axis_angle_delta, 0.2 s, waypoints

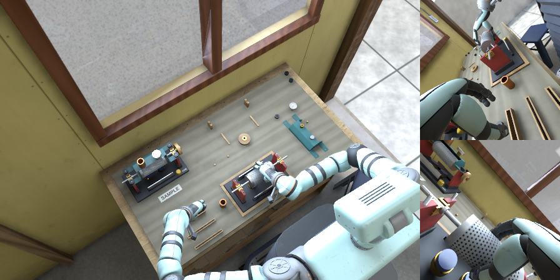R 410 -19 127, 29 2 -96, 96 1 29, 52, tips 13 7 105, 20 72 106, 5 72 105. L 414 291 132, 0 -1 -100, -36 93 -1, 43, tips 13 -11 104, 21 -67 105, 5 -67 105. Base. Camera 45 435 1609, 37 -22 -90, -55 -83 -3

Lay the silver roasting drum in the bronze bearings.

right position: 0.0 0.0 -0.2; gripper: 4.4; thumb: 0.0 0.2 0.0; index: 0.0 -0.1 0.0; middle: 0.0 -0.1 0.0
left position: 0.0 0.0 0.0; rotation: 0.29 0.96 -0.01 0.4; gripper: 4.3; thumb: 0.0 0.0 0.0; index: 0.0 0.0 0.0; middle: 0.0 0.1 0.0
base: 0.0 0.0 0.0
